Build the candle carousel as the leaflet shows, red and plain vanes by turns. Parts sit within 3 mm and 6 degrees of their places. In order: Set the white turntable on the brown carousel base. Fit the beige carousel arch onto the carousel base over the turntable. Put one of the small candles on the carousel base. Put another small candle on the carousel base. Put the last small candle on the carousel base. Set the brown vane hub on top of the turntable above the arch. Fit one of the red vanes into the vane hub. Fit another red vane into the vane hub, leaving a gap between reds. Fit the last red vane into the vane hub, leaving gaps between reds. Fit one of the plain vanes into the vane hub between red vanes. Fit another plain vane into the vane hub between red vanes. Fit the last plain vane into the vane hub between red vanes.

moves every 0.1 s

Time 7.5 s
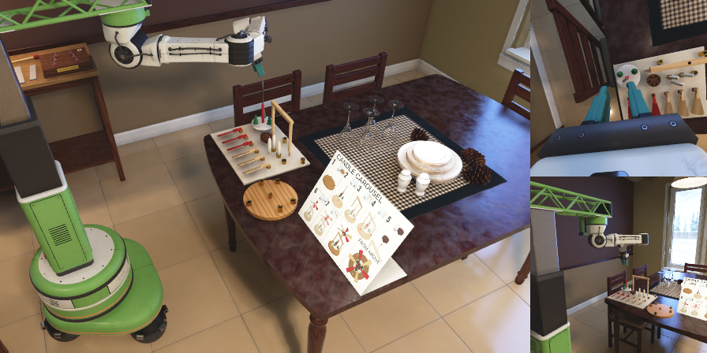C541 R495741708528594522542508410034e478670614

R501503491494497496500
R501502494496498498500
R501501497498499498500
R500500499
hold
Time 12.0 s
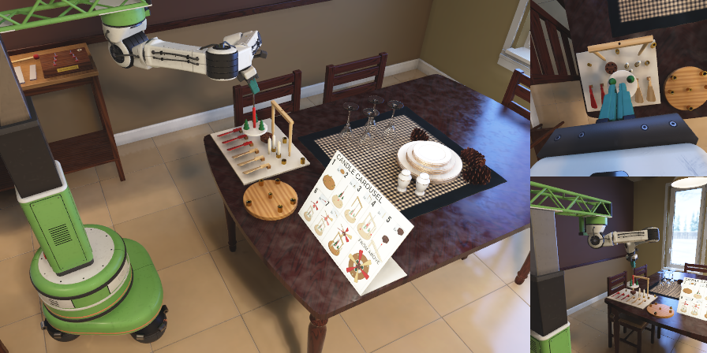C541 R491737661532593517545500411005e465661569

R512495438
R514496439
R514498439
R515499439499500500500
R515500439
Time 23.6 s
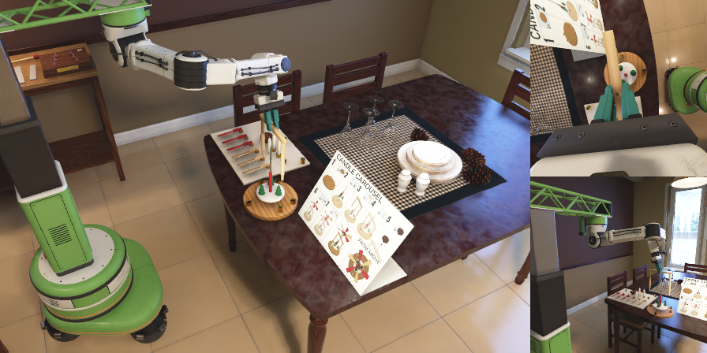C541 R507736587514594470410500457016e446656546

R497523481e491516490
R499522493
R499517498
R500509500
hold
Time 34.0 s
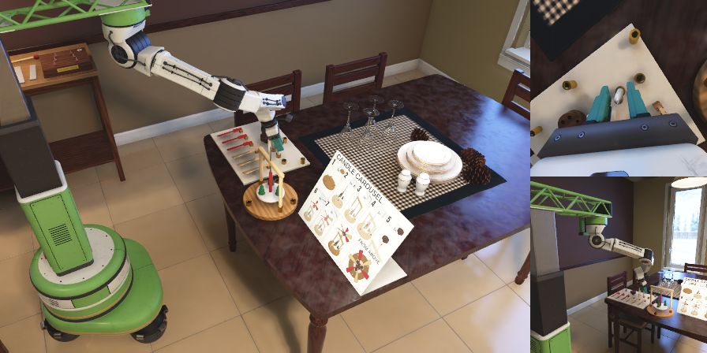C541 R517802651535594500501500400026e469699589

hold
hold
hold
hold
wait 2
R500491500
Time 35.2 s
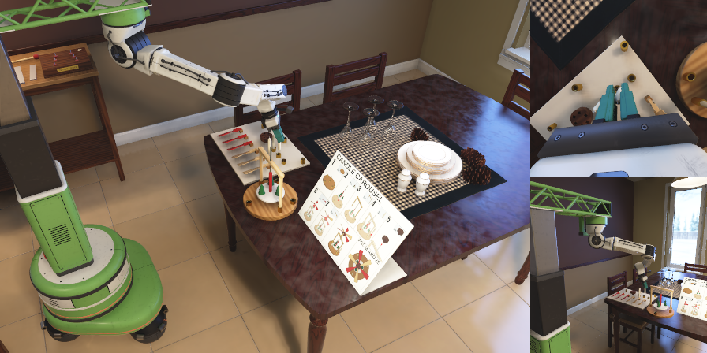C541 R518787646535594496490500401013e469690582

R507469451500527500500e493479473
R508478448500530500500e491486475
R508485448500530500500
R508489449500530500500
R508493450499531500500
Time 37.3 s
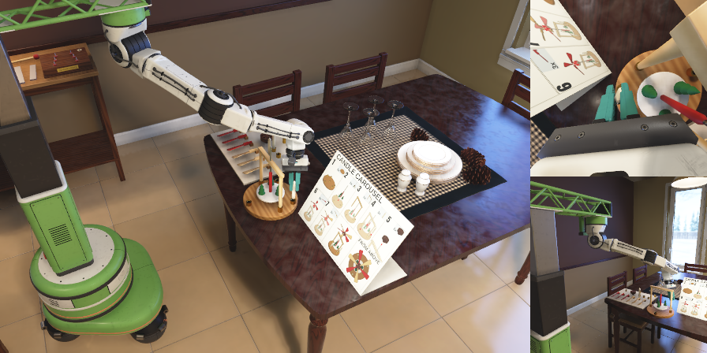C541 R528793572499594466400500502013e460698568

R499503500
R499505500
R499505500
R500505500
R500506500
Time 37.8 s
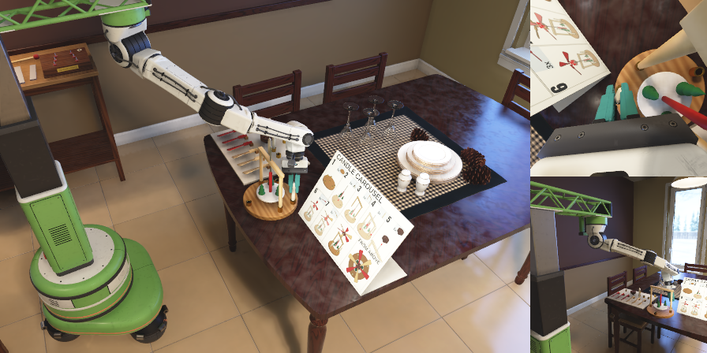C541 R527796572499594465400500502013e460700569

R500506500
R500506500
R500505500
R500505500
R500505500
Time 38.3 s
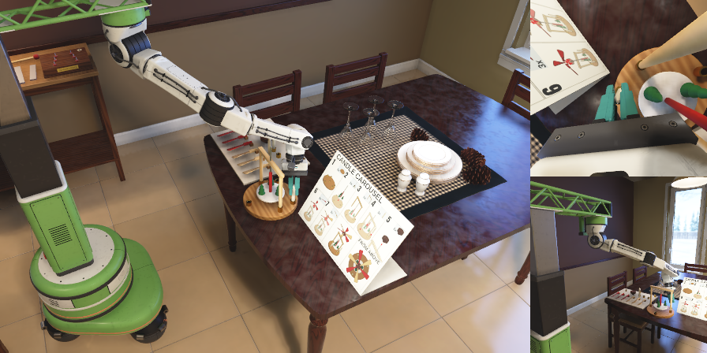C541 R527799572499594466400500502013e460702571

hold
hold
R499500500500500500512
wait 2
R500500500
hold
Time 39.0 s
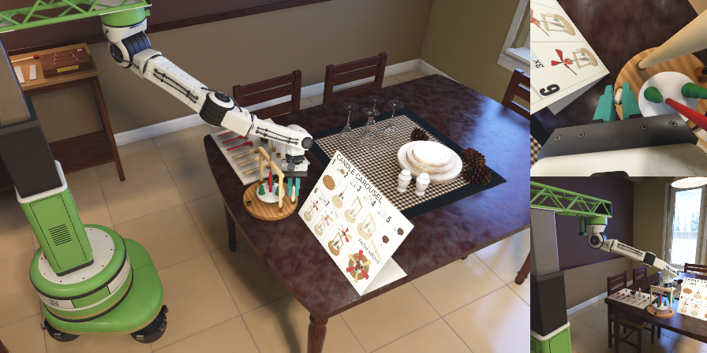C541 R527800572499594465400500502021e460702572

hold
hold
hold
R500489500
R500476501500499500500
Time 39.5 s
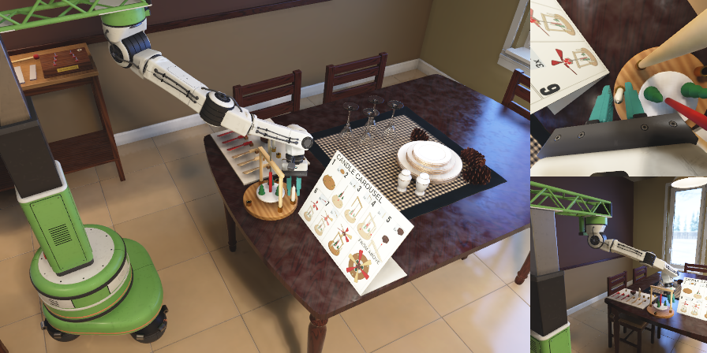C541 R527800572499594465400500502025e460701571

R499464505500493500503
R497459513500485500500
R495459523500477500500
R492463531500471500500
R490470534500469500500
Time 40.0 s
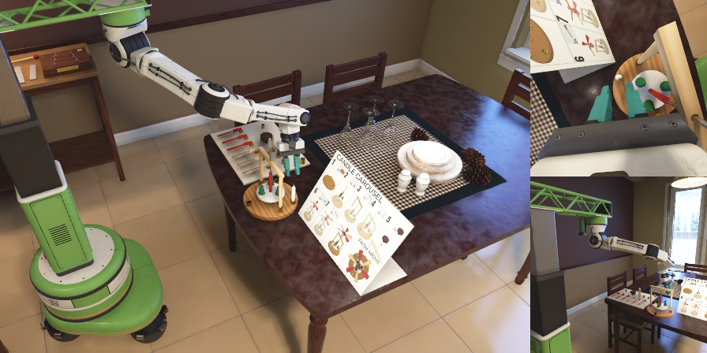C541 R526779582511594467405500470028e458686560

R490476535500469500500
R489482536500469501500
R489486535500469501500
R488490535500469500500
R488492535501469500500
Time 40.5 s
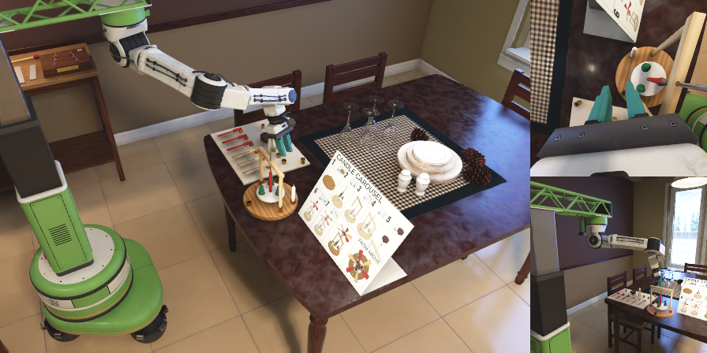C541 R520769600527594477436500423028e457677557

R487495535501469501500
R488496535500469501500
R487499536500469500500
R487501536500470500500
R486503536500470500500
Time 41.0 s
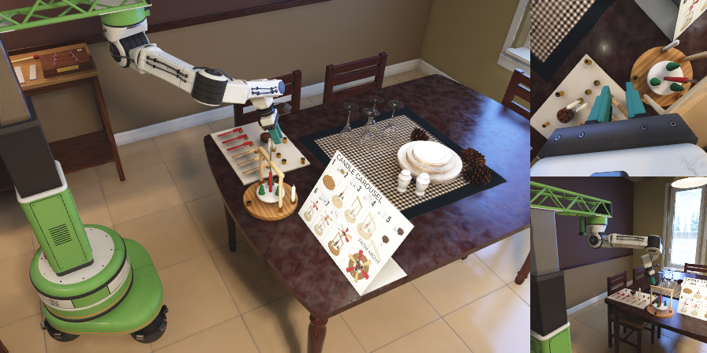C541 R514768617534594494483500401028e458674558

R486505537501469500500
R485508538501469500500
R485512539500469501500
R485517540500469501500
R486522540500469500500
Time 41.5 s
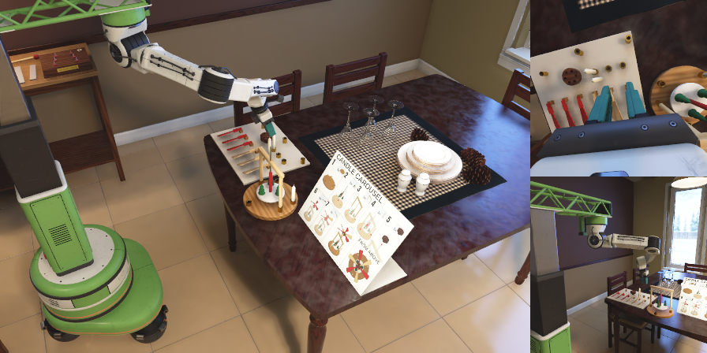C541 R506773640530594515544500410028e462676564

R489529538500471500500
R494534534500475500500
R499532523501484500500
R503524512501493500500
R503513504500498500500
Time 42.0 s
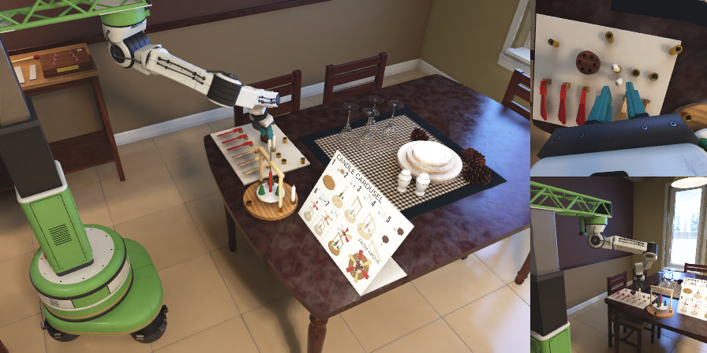C541 R503789654523594525573500432028e467687575

R501504501
hold
hold
R502507502
R504515504
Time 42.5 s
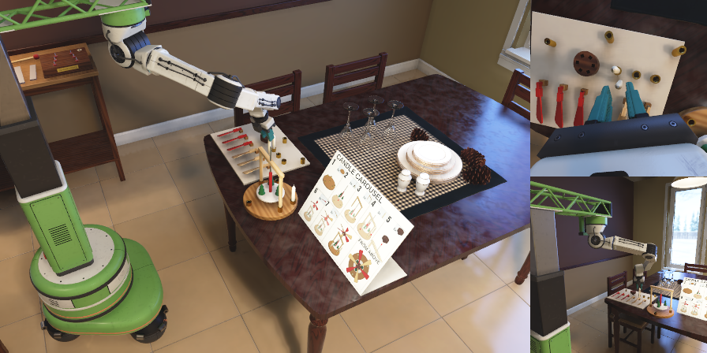C541 R504792655523594525574500432028e467689576

R504520505
R504519504
R504518504
R504515504
R502509502
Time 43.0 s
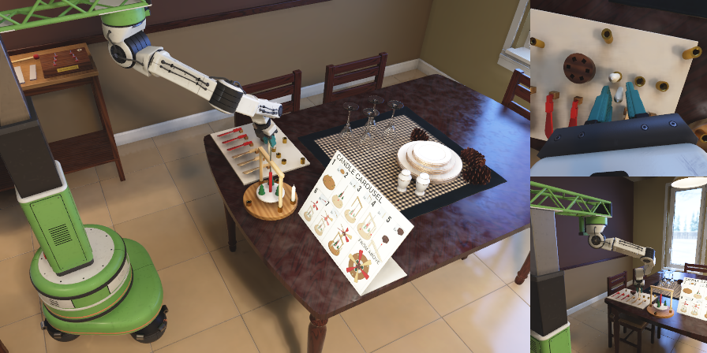C541 R507802657523594525574500432028e467696581

hold
hold
hold
R500499500500500500473
hold
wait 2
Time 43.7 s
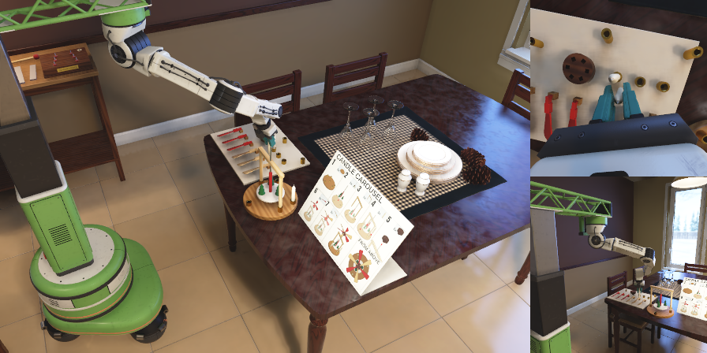C541 R506802657523594525574500432019e467697582

R500500500
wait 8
R500501500
hold
hold
R500491500
R500480499500502500500
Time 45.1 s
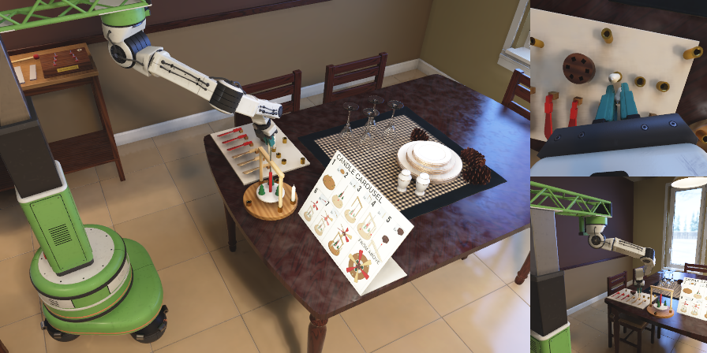C541 R506801657523594525574500432012e467696581

R501469494500510500500
R502465487500519500500
R503465481500526500500
R503469476500530500500
R504474473500532500500
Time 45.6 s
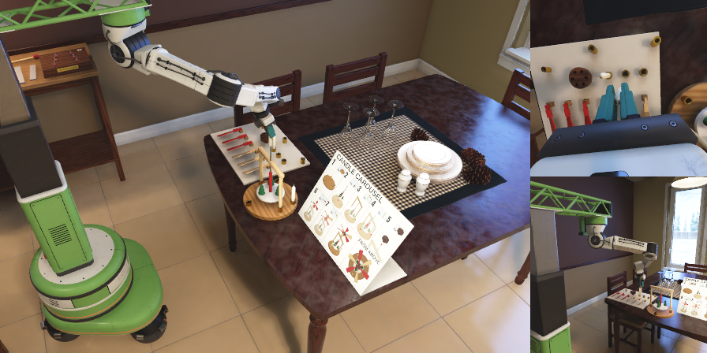C541 R507784650530594516545500411012e466686574

R504479472500532500500
R504483472500532500500
R504486471499532500500
R504489471500532500500e497496494
R504492470500531500500
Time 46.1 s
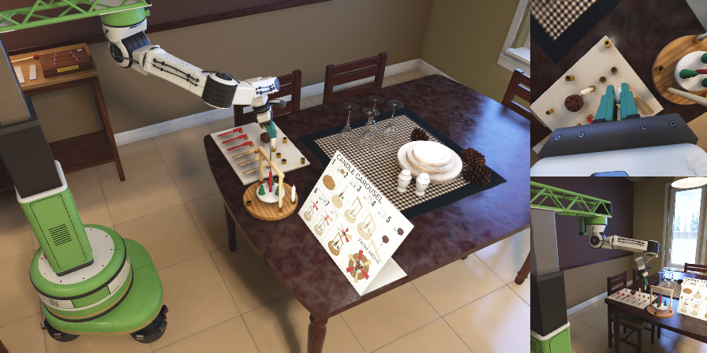C541 R509776636534594498494500400012e464683568

R504494470500531500500
R504497469500532501500
R503501469500532501500
R503504469500531500500
R504507469499531500500
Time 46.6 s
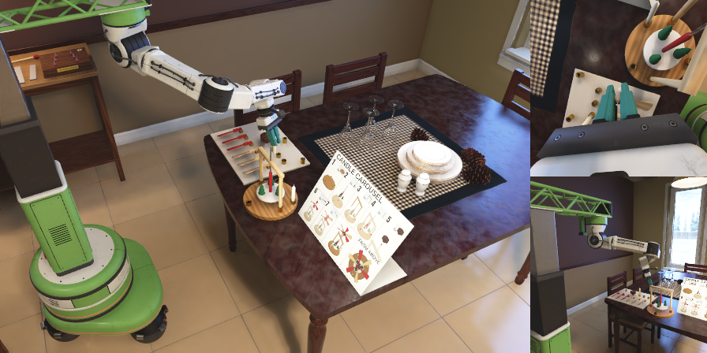C541 R511774618526594479435500424012e461685564

R505511469499531500500
R504519470500531500500
R504525472500530500500
R503529480500525500500
R501529489500518500500
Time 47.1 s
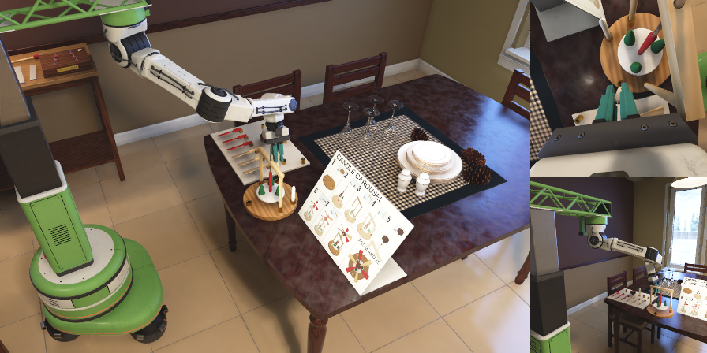C541 R514785604510594468405500468012e459695565

R500525495500509499500
R500518499
R500509500
R500503500500500500500
R500500500
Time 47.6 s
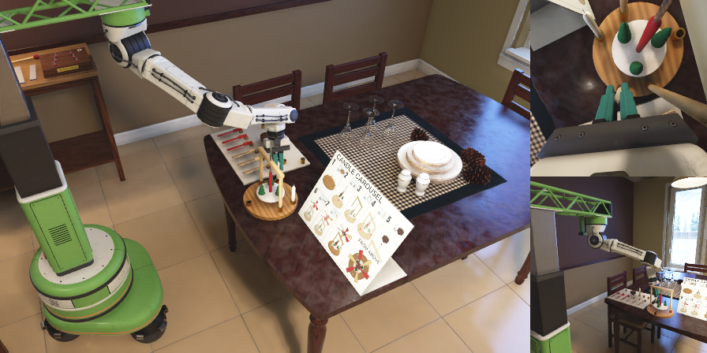C541 R514794602508594467403500476012e458700568

hold
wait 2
R500501500
R500503500
R499505500
R499505500
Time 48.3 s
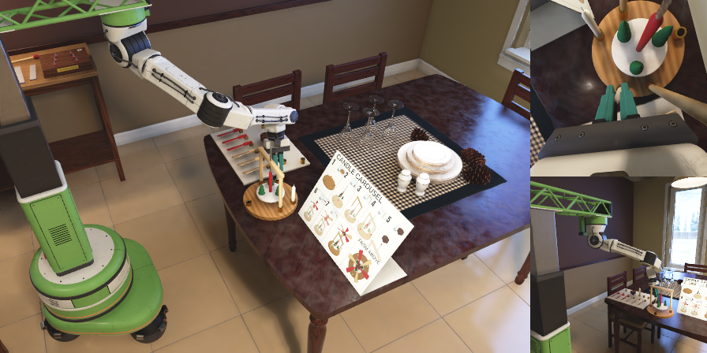C541 R514795602508594467403500476012e458701568

R500505500
R500505500
R500505500
R500505500
R500506500
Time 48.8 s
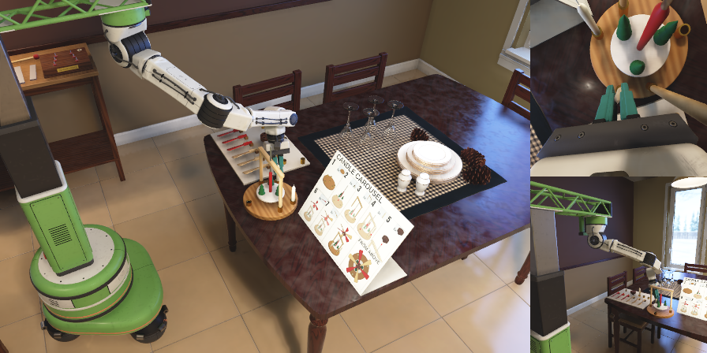C541 R514798602508594467403500476012e458702569

R499506501
R499505501
R500503500
hold
hold
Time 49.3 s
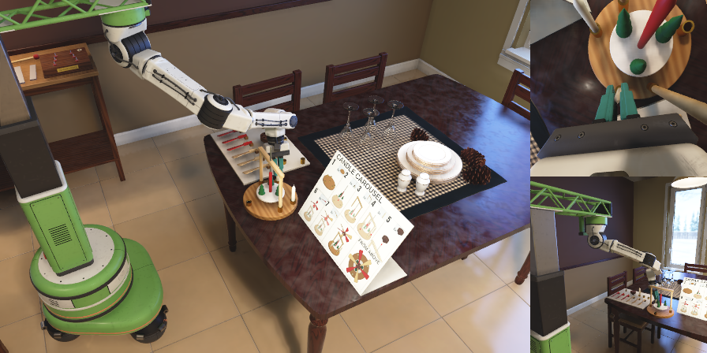C541 R513800603508594467403500476012e458704570

R500500500500500500512
hold
hold
hold
hold
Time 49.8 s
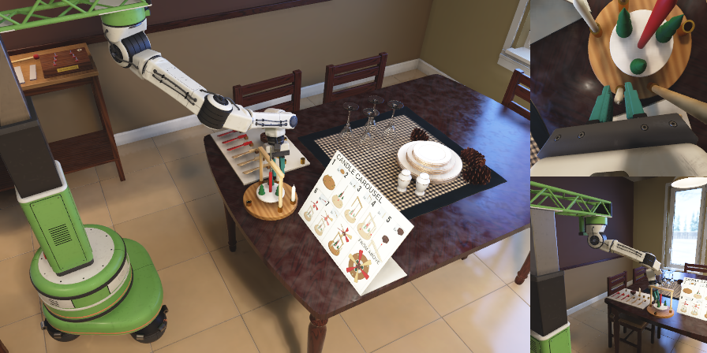C541 R514800603508594467403500476024e458704570

hold
hold
hold
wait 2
R500489500500500500503
R499476501500499500500
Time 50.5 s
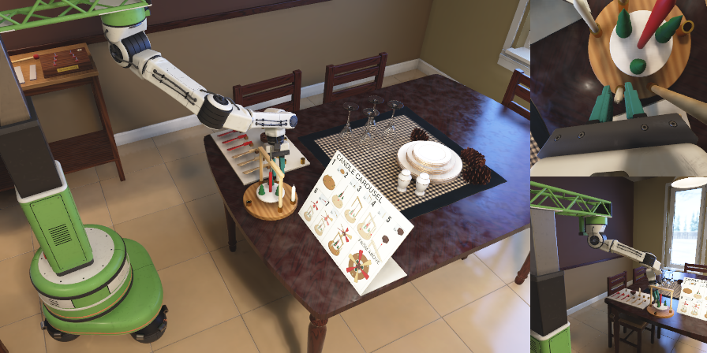C541 R513799603508594467403500476024e458703570

R498466506500494500500
R496462513500488500500
R493463526500479500500
R491467538500472500500
R490474544499469500500
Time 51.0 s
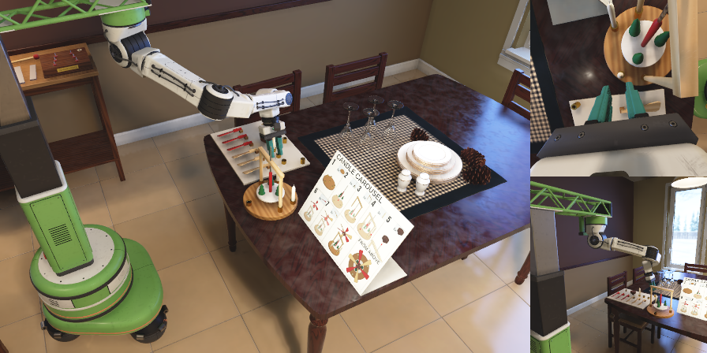C541 R511780613517594471414500449027e461691566

R491481544499469500500
R493487544500469500500
R494491544500469500500
R494496545500469500500
R494501547500469500500
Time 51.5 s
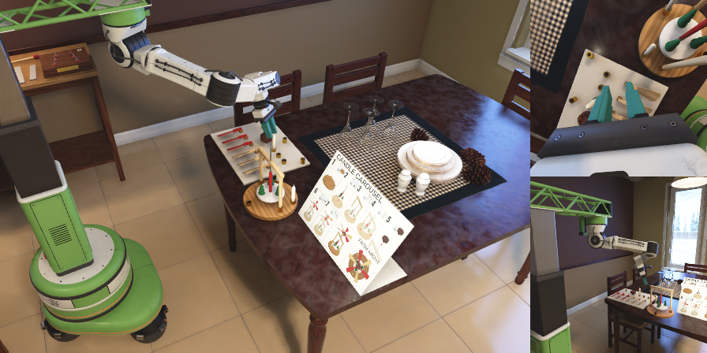C541 R507774637531594484455500411027e467684574

R494508549500468500500
R495515549500469500500
R499525543501473500500
R502532533501479500500
R504531519501487500500
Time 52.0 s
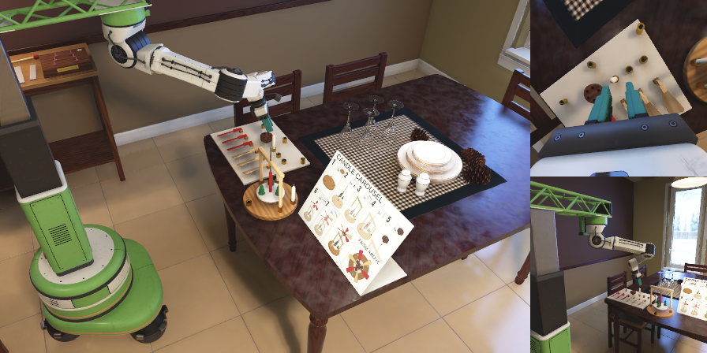C541 R506784660534594501505500400027e471690587

R506524507500494500500
R505513501
hold
hold
R500499499
hold
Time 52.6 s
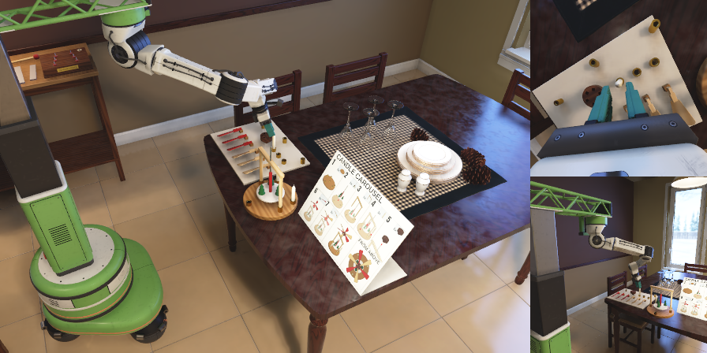C541 R508790662534594503510500401027e471694590

hold
R503508500
R506516501
R507520501
R506519501
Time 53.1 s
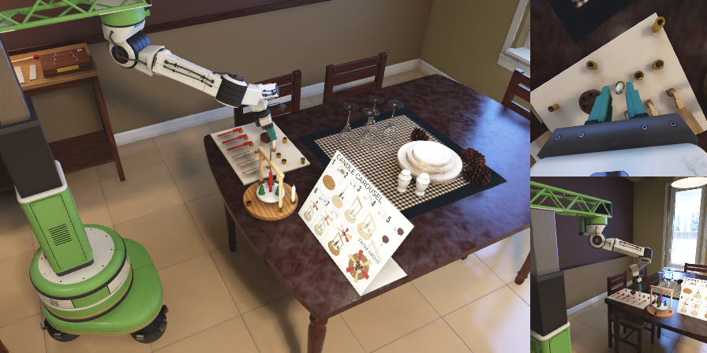C541 R510797662534594503510500401027e471697592

R506517500
R505515500
R503509500
hold
hold
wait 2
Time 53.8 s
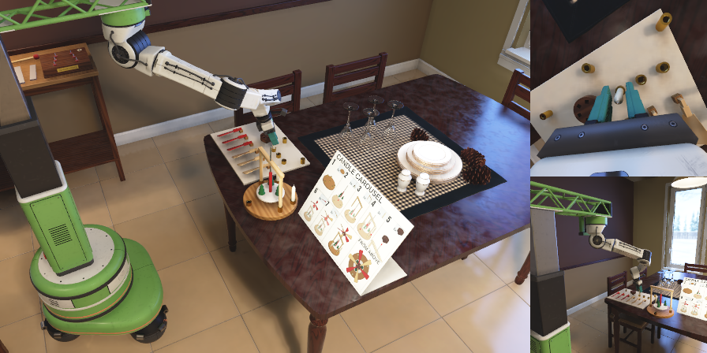C541 R512802662534594503510500401027e470701595

R500499500500500500473
hold
hold
hold
hold
hold
